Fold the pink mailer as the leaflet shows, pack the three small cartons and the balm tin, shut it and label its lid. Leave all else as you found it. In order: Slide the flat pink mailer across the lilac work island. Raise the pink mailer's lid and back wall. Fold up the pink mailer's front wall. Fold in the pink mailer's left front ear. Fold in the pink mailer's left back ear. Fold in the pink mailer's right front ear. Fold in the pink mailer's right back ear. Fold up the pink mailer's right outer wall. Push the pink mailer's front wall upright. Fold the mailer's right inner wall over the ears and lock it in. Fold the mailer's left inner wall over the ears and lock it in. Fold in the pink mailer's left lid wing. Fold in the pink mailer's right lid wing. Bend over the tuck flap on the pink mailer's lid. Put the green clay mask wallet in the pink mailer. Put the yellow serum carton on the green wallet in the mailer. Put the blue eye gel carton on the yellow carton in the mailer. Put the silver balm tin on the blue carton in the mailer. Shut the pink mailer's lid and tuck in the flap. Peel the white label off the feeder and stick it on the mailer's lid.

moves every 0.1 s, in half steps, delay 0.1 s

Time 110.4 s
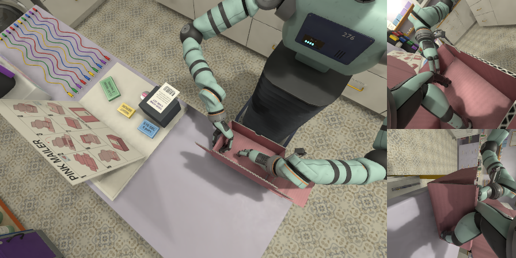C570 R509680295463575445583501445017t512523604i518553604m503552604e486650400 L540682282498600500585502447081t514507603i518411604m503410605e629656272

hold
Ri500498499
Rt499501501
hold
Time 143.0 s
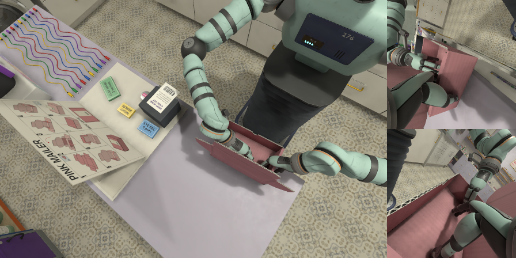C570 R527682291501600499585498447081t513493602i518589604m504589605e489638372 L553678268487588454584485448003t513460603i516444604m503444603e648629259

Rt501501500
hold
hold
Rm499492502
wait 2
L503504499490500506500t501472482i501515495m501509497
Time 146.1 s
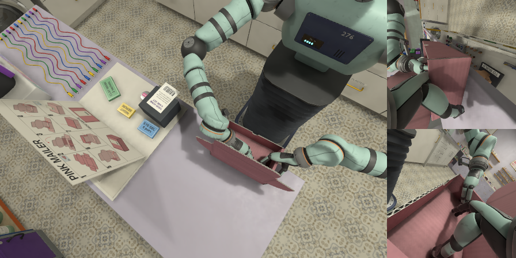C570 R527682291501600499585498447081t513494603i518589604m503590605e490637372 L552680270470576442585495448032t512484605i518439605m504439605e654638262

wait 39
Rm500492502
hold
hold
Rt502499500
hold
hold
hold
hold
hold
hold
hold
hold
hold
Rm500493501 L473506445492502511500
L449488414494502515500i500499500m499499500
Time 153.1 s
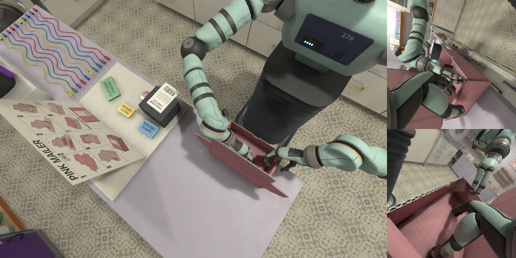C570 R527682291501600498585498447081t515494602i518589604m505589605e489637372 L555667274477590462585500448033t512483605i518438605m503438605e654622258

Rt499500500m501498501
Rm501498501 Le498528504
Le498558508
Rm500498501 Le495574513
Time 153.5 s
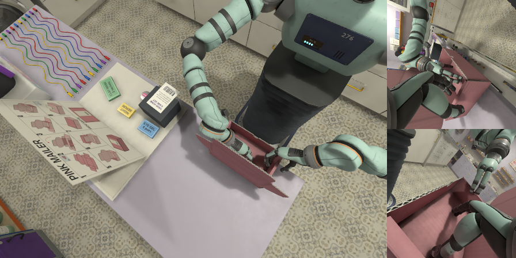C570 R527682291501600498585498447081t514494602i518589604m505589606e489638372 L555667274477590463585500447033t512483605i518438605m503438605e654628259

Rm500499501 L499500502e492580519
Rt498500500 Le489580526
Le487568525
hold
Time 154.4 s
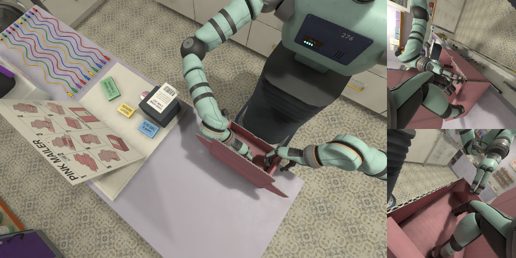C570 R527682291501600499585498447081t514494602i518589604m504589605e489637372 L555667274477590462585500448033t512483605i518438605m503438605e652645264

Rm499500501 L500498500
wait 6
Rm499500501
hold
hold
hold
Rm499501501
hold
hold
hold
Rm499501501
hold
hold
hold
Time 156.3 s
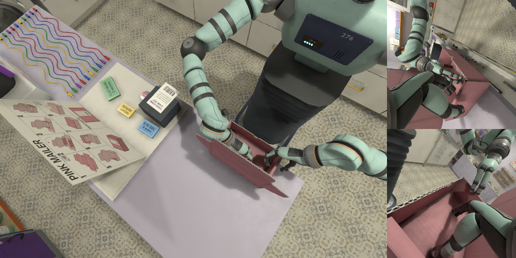C570 R527682291501600499585498447081t514494602i518589604m504589605e489638372 L555667274477590462585500448033t512483605i518438605m503438605e652645264

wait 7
L529472468536476501500
Rm499502501 L558446434572452502500e570468496
L574446417587442503500t500501500e581470505
L570460408591438503500
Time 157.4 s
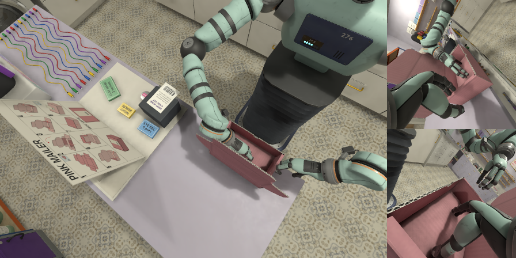C570 R527682291501600499585498447081t514494602i518589604m504590606e489638372 L565659264482598498596518479033t512484605i518438605m503438605e665640264

L519468392594436502500
L461474382593436504500
Rm499502500 L419488400588440504500
Rm499502500 L403500435582442503500
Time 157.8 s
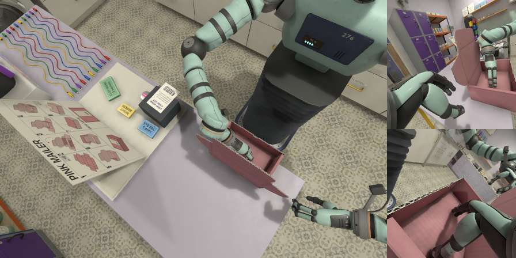C570 R527682291501600498585498447081t514494602i518589604m504589606e489638372 L560653242466578553591514538034t512484605i518438605m503438605e658638262

L398506491574446501500
L409506540563454502500
L464502560537470504500
L517500561510486503500
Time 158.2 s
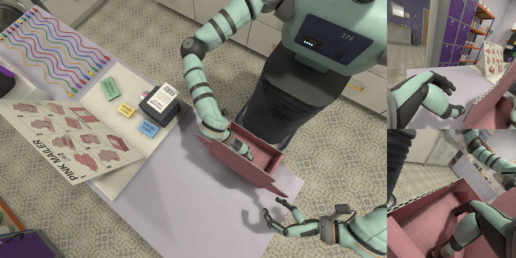C570 R527682291501600499585498447081t514494602i518589604m504590605e489637372 L543653246445549568574491567034t512484605i518438605m503438605e652641263

L532502555498490504500
L523504551496490503500t501501500
L510504546494488503500t501504500
L496502541493486505500t500507501
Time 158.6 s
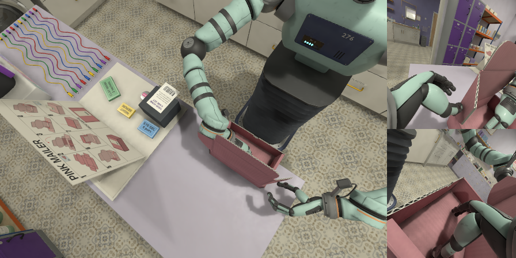C570 R527682291501600499585498447081t513494602i518589604m504590605e489637372 L548654257438550561567494574028t513479604i518438605m503438605e663640264

L484498534493486505500t500508501
L476494528493488505500t500507501
Rt501500500 L467490519495492504500t501506500
L460490511t501499500i500503500m500503500
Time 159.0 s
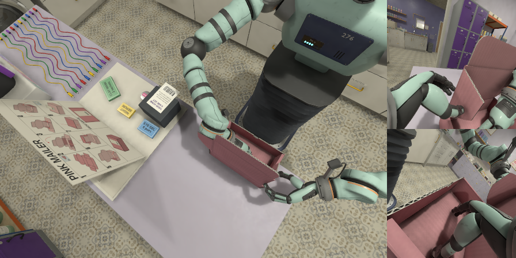C570 R527682291501600499585498447081t513494602i518589604m504590605e489637372 L544653262431550553561500579036t511486605i518438605m503438605e661643264

L465494506t501494500i500505500m500505500
L474498506t502494500i500506500m500505500
L482500504t501501500i500506500m500505500
L486500504i500506500m500505500
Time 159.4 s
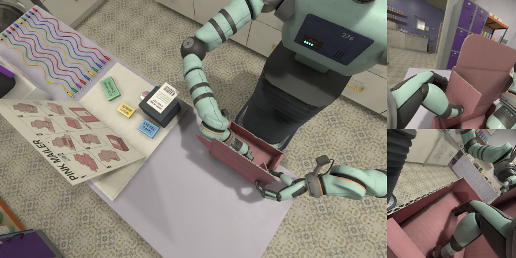C570 R527682291501600499585498447081t513494602i518589604m504590605e489637372 L538652263431550553561500579027t512483604i518444606m503443605e655644264

L489498503t501502500i500506500m500505500
L492498502i500506500m500505500
L495498502i500506500m500505500
L496498503i500501500m500506500
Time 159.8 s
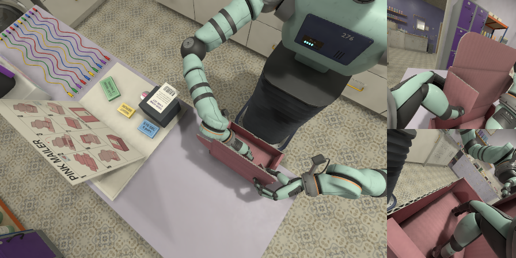C570 R527682291501600499585498447081t513494602i518589604m504590605e489637372 L536652263431550552561500580024t511486604i518450606m503449606e653645264

Lm500506500
Lt502496500i499503499m500501499
Rm498501500 Lt502490499i499507498m501502498
Rt501500500 Lt502484497i499511496m501504497
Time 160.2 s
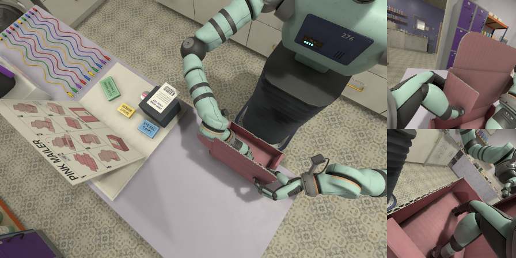C570 R527682291501600499585498447081t513494602i518589604m504590605e489637372 L536652264431550552561500580020t511484604i518452605m503451605e653645264

Lt502482496i499512495m501505497
Lt502486497m500505498
Rt502499500 L500498500i499511496m500506498
Lt500494498i500511496m500506498
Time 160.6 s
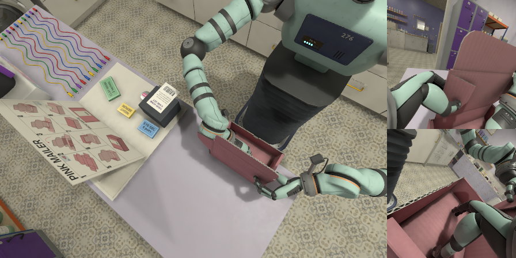C570 R527682291501600499585499448081t513495602i518589604m504590605e489637372 L536652264431550552561500580004t513473603i517457604m504455603e653645264

Lt500493498i500511496m500506498
Rt502499500m498500501 Li500511496
Lt500492498m500505499
Lt500491498
Rm498499501 Li498509496
Rt503499500 Lm501504498
hold
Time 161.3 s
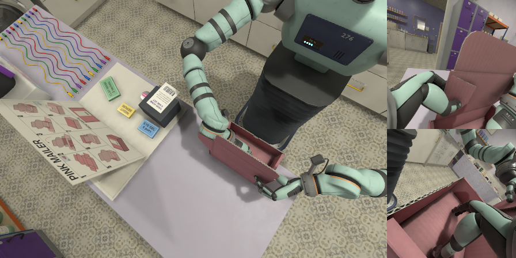C570 R527682291501600499585499448081t513495602i518589604m504590605e489637372 L536652263431550552560500580003t512474603i517458605m504457605e653645264

hold
Rm498499502
hold
Rt503499500m498499502
Rm498499501
hold
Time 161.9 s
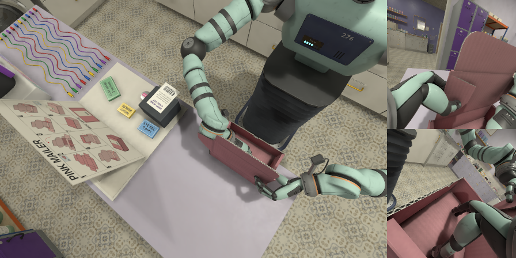C570 R527682291502600498585498448081t515493602i518589604m503590606e489638372 L536652263431550552560501580003t512473603i516458605m504457604e653645264

Lt499491497i500510495
Re513526498
Re523552499
Re530562498
Rt501500500e537564495
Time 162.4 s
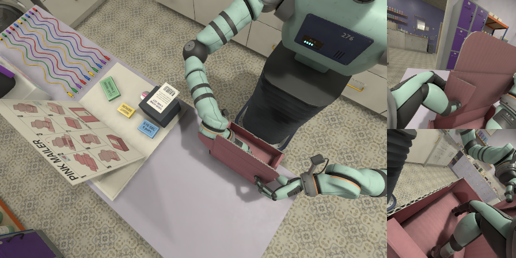C570 R527682291502600498585498448081t515493602i518589604m503590605e493646372 L536652263431550552560500580003t512474603i517459604m504457604e653645264

Re540562492
Re540552492
Rt500500501
hold
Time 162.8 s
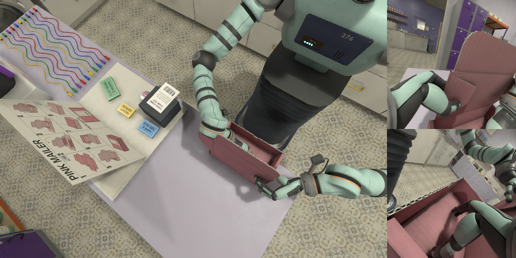C570 R527682291501600498585498448081t515493602i518589604m503590605e500656372 L536652263431550552560500580003t512474603i517459604m504457604e653645264

Rm498498500
hold
hold
R496510503502502501500m499498501
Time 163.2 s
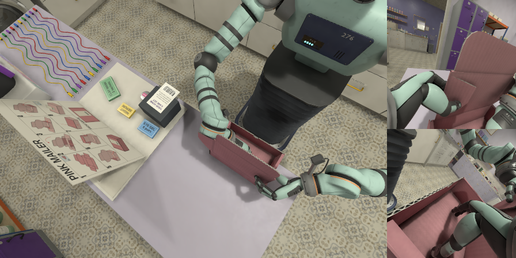C570 R527682291501600499585499448081t515493603i518589604m503590605e500656371 L536652263431550552560500580003t512474603i517459604m504457604e653645264

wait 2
Rt500500499
hold
Rt499508503i500495501m500495501 Lt499493498i500507498m500503499
Rt498515503i500489501m500490501 Lt500498499i500502499m500501499
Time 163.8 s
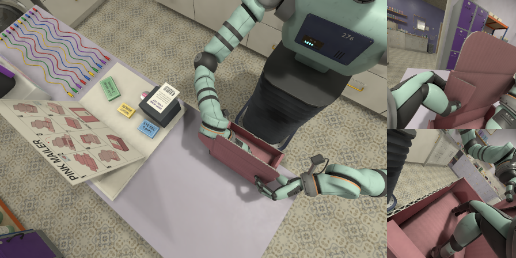C570 R527682291501600499585498447081t514493602i518588605m503590605e500656371 L536652263431550552560500580003t512474603i517459605m504457604e653645264

Rt498518502i500486500m500487500 Lt500501500i500500499m500499500
Rt498515501i500488500 Lt500501500i500499499m500499500
Rt499514500i500487500m500487500 Lt500502500i500498500m500498500
Rt499514501i500487501m500487501 Lt500502500i500498500m500498500
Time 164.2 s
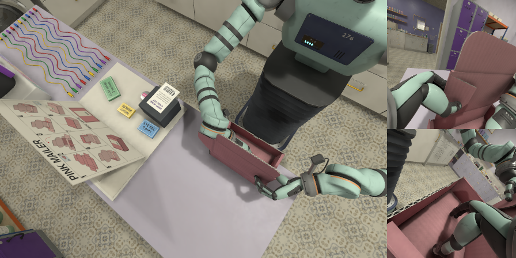C570 R527682291500600500585500447065t514500604i518575605m503579604e499655371 L536652264431550552561500580008t512476604i517456604m504455605e653645264

Rt499513501m500487501 Lt500505500i500493500m500492500
Rt499513500i500490500m500488500 Lt501512501i500481500m500482500
Ri500497500m500495500 Lt501514500i500479499
Rt500511500i500496500m500495500 Lt501512500i500487500m500490500
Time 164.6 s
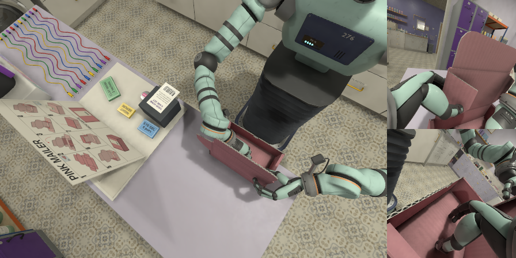C570 R527682291500600500585500447048t513507604i518569606m503566605e499655371 L536652264431550552561500580034t512487604i517440605m504440605e653645264

Rt500505500i500495500 Lt501508500i500497501
Rt500505500i500495500 Lt501504500
Rt500505500 Lt501501500
Lt501498500
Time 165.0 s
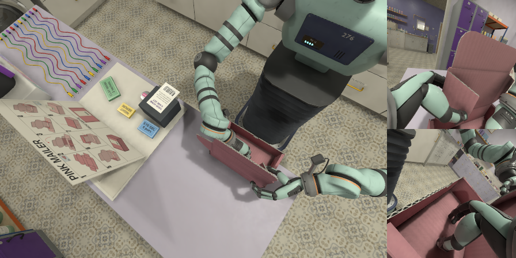C570 R527682291500600500585500447044t513509604i518568606m503563605e499655371 L536652264431550552561500580045t513495604i517437606m504437605e653645264

Rt500505500 Lt501497501
Rt500506500 Lt501496501
Lt501496501
Lt501495500
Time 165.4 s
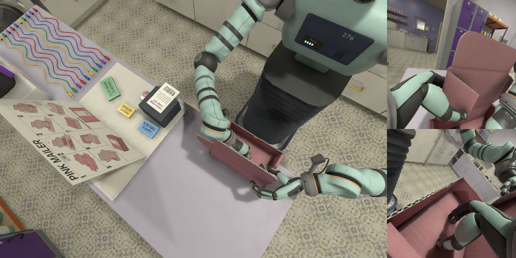C570 R527682291500600500585500447044t513509604i518569606m503563605e499655371 L536652264431550552561500580042t513492605i517437606m504437605e653645264

Rt500503500i500498500m500499500
Rt501510499i500494499m500497499 Lt500496500
Rt501516498i500490499m500495499
Rt501519498i500488499m500495499 Lt500497500
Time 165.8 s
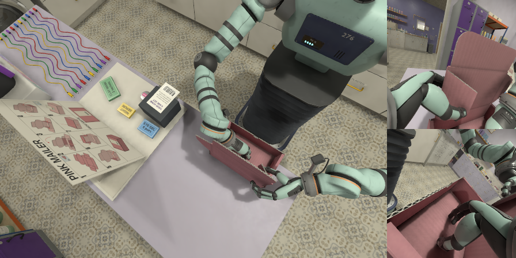C570 R527682291500600500585500447039t513512604i518567605m503560604e499655371 L536652264431550552561500580039t513489605i517437606m504437605e653645264

Rt501518497i499489498
Rt501514497i499488498 Lt500498499
Rt500506499i500491499m500501500 Lt499498499
Rt500498501i500496500
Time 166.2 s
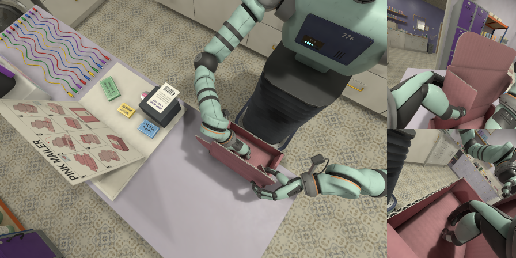C570 R527682291501600499585499447015t514529601i517557603m503557604e500656371 L536652263431550552561500580038t513488604i517437606m504437605e653645264

Rt499487503i501506502m500507502
Rt499484503i501509502m500508502
Rt499482503i501510502m500508502
Rt499482503i500510502m500507502
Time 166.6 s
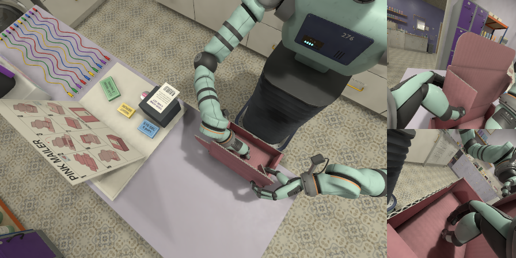C570 R527682291501600499585499447024t513524603i518559604m503561604e499655371 L536652264431550552561500580038t513487604i517437606m504437605e653645264

R500498500500500500500t499482502i500509502m500506502 Lt500500501
Rt499483502
Ri500501500m500501500
Ri500496499
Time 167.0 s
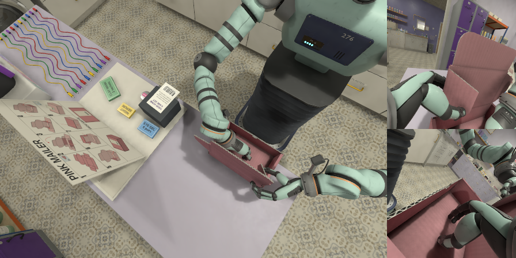C570 R527682290501600500585499447045t513510605i518567606m503566606e499655371 L536652263431550552561500580038t513488605i517437606m504437605e653645264

Rt499496500m500498500
Rt500499500i500497500m500497500 Lt500500499
R498502504t500502500m500497499 L502498501
R497510505t500505500i500499500 L508496498500498500500
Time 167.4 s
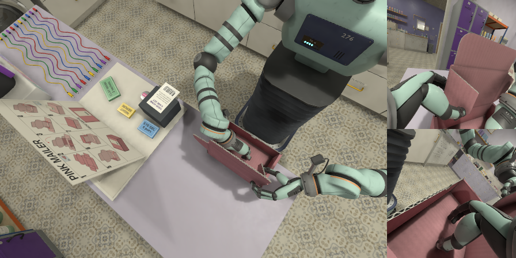C570 R527682291501600500585499447044t512507605i518563606m504564606e499655371 L536652263431550552561500580039t512488604i517437606m504437605e653645264

R494516506t500506500 L516494495500496500500
R495518504t501508500 L528494494501496498500
R496510503t502508500 L539498491
R496478503t502509499 L546500477t500497501
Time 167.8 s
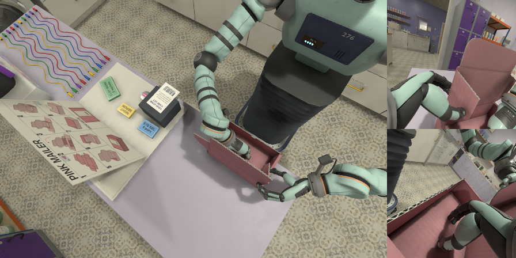C570 R526682291500600500585500447041t511509605i518564605m504563605e499655371 L542652262430550551558500581039t512488604i517437606m504437605e659643264

R497436505496502500500t502510499 L556496471496502498500t500499501i500501500m500499501
R487396525480508512500t501504500 L588486506481514492500t500505501i501495501m499493501
R474384549464512524500t500500501e457476559 L614476554463530485500t500516500i501483501m499482501
R448420568458508528500t500498500 L590478598450540478500t500522499i500478500m500476500
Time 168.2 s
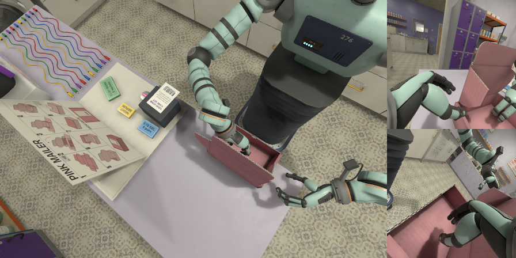C570 R522663295490598486582500442033t513517605i518563605m504563605e492649378 L561650262439561550567507574050t512493605i518430607m503429606e677631266

R423466572465508520500 L541488624443546474500t500518498i500481497m500481499
R410496563491528484500 L469500617443548472500
R406502552515550442500e486504577 L410508592443548472500
R397492549526562421500e487490568 L379526553436550471500
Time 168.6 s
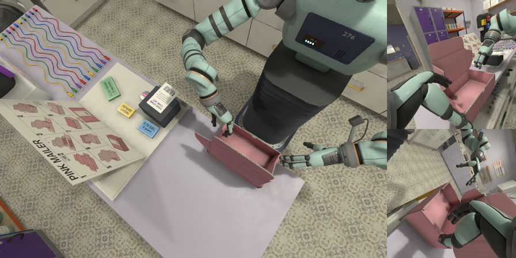C570 R505659309497598479566486426034t513516604i518563605m504563605e487651398 L558651286469589532590517540081t512511603i518412604m503411605e663627261

R392474542526566417500 L375546522430554470500i500499500
R397464493526568417500 L394572507432554470500
R409468438526568417500 L423594500441546475500
R438482404524566420500 L455602492464526487500
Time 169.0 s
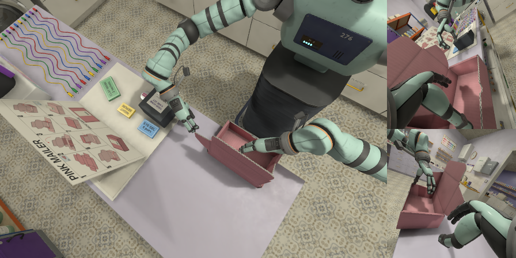C570 R483653307552585487507480402034t513516604i518563605m504563605e484645399 L535667287496600491600504497081t512511603i518411604m503411605e629629261

R475498394524562425500 L480598491
R528504401522556433500 L496570495
R567504425518550444500 L503538499
R572500484508532468500 L504514502
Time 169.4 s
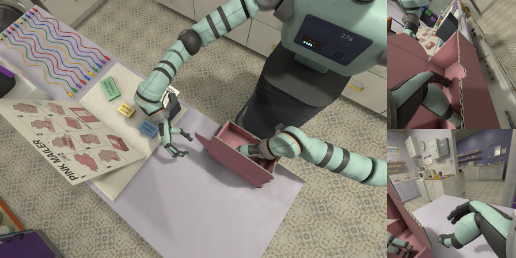C570 R486653286580553470460508408034t513516604i518563605m504563605e486645389 L532682285497599486600502493081t512511603i518411604m503410605e626638264

R558502536500514491500
R546506545495508502500 Lt502499500
R542506532494508503500
R542504515495512504500t500497501 Lm501500501
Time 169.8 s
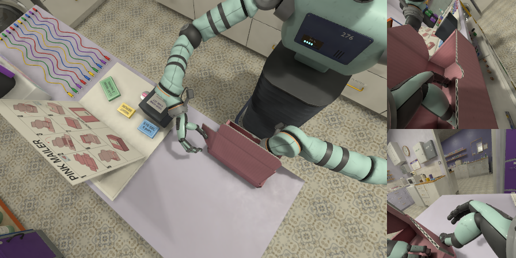C570 R496654294578549461452507413030t512520603i518563605m504563605e486650402 L532682286496599486600503493081t511512602i518411604m503411605e627638264

R543502505493514505500 Lt503498501m501499501
R542498493492514507500t501493502e510522507 L504506497501500498500t503497501
R539492482493512505500t501491502 Lt504497502
R534490470495506504500t502490501
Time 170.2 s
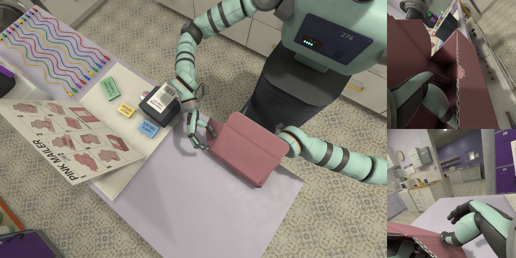C570 R503653293571550450442501419028t512522604i518563605m504563605e487653405 L532682286496599486600503492081t512512602i518411604m504411605e627638264

R526490464t501497501i500497500m500498500 Lt504496501m500498501
R520494467t500504500i500495500m500496500 L503508499
R516496474500500500500t499505500i500495500m500496500 Lt503496501
R511498483t499505500i500495500m500496500 Lm499498500
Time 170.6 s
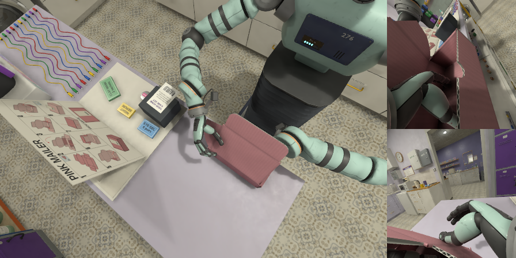C570 R507652286570550449441500419024t513523605i518559605m504560605e488653398 L533682285496599486600503492081t512511603i518411604m504410606e627638264

R507498488t499504500i500495500m500496500
R506498492i500495500m500496500 Lm499499500
R506498494t500504500i500494500m500496500 Lt504496501
R505498496t500504500i500494500m500496500 Lt504495501
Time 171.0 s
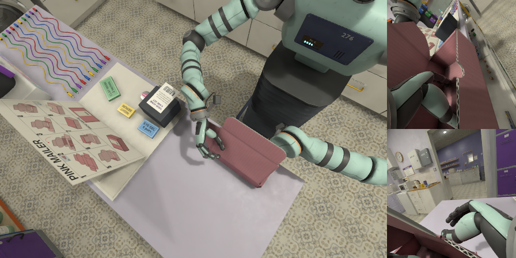C570 R508652284570550449441500419014t513527605i518553606m504555605e489653396 L533682286496599486600503492081t512511603i518411604m504410605e626638264

R504498497t500504500i500494500m500496500 Lm499499501
Rt500504500i500494500m500496500 Lt504495501
Rt500505500i500494500m500496500 Lt504496500m498499500
Rt500505500i500494499m500495500
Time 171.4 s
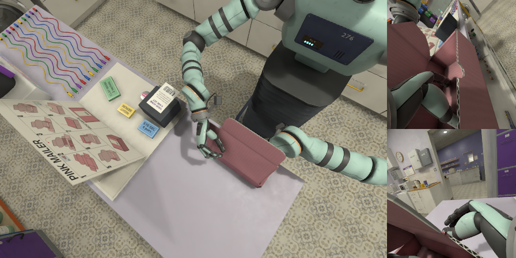C570 R509652284570550450442500419003t513532605i518546606m504550605e489654395 L533682286497599486600502492081t513510603i518411604m504410606e626638264

Rt500505500i500496499m500495500
Rm500495500
Rm500495500
Rt500505498i499497499m500500499 Lm500501501
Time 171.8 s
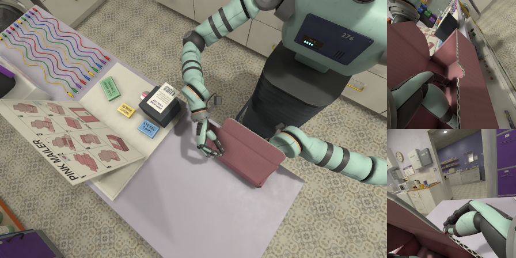C570 R509652284570550450442500419000t513535605i518543606m504544605e489654395 L533682286497599486600502492081t513510602i518411604m503409605e626638264

Rt501506498i499495499m500500499
hold
hold
hold
hold
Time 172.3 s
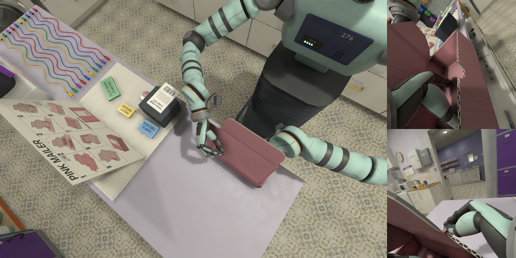C570 R508652284570550450442500419000t512536605i518543606m504544604e489654396 L533682286497599486600502492081t514509602i518411604m503410605e626638264

Lm500501500
R499500497 Lt502497501
Rt501505498i500496498
Lm501501501
Ri500497499
hold
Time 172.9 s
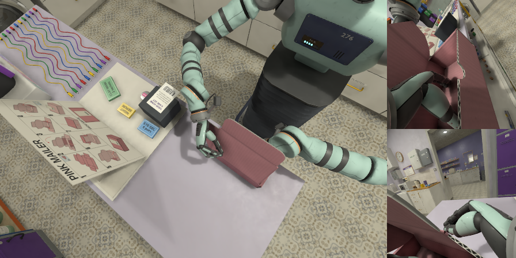C570 R508653283570550450442500419000t512537604i518544606m504544604e489654395 L532682286497599486600502492081t514510602i518411604m503410605e626638264

Rt500504499
Lm501501500
Lt501496500
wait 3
Lm501502501
hold
hold
Lt500497501
Lm501503501
hold
Lt500496501
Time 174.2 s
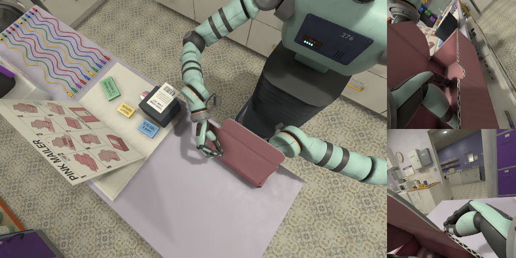C570 R508652283570550450442500419000t512537604i518543606m504544604e489654395 L532682286497599486600502493081t513509602i518411604m503410605e626638264

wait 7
Lt499496500
hold
hold
hold
Lm501503501
hold
hold
hold
Lm502504501
hold
hold
hold
hold
hold
R475498500t501503499
R450498500t501501499i500499499
R437500498504496497500t501493500i500506500m500505501
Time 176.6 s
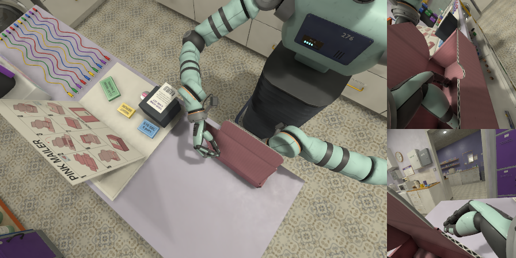C570 R503652283570550450442500419000t512536604i518543606m504544604e488652396 L532682286497599486600502493081t513509602i518411604m504410605e626638264

R430502499507490495500t500496500i500504500m500502501
R427504504507488495500t500491500i500508500m500507501
R432506509509488496500t500488500i500511500m500510500
R457504509507490495500t500484500i500515500m500515500
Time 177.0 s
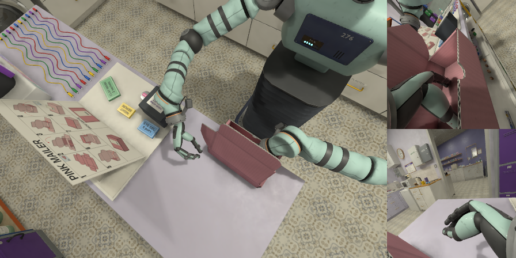C570 R487654285576550459449507414012t512527604i518552606m504552605e486648392 L532682286497599486600502493081t513509602i518411604m504410605e626638264

R483500507505492496500t501484500i499516500m500516500
R495498504
Lm501504500
Rt500497500
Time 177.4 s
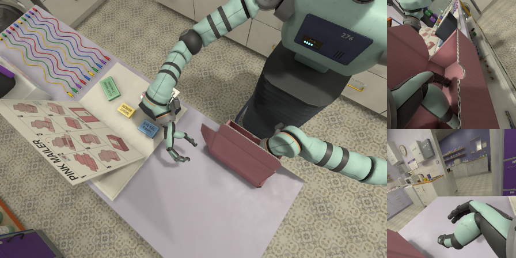C570 R485654286579549463453510412042t513512604i517567606m503567605e486646390 L532682286497599486600502493081t513509602i518411604m504410605e626638264

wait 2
Lm501503501
hold
Lt501497501
Lm501502501
hold
R504498502t500499500i500501500m500501500
R516498522t500497500i500503500m500503500 Lm500501501
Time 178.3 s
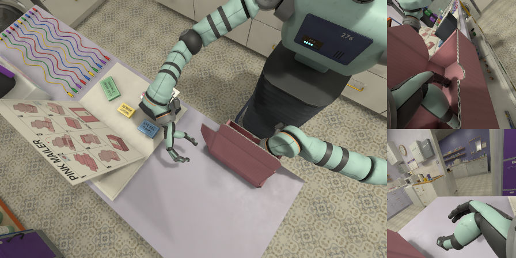C570 R485654286579549463453510412044t513511604i517568606m503568605e486647390 L532682286497599486600502493081t512508602i518411604m504411605e626638264

R534500547
R538504552499502502500
R534508538497506501500 Lt501498500m500501501
R533510527497506501500 Lt502498500
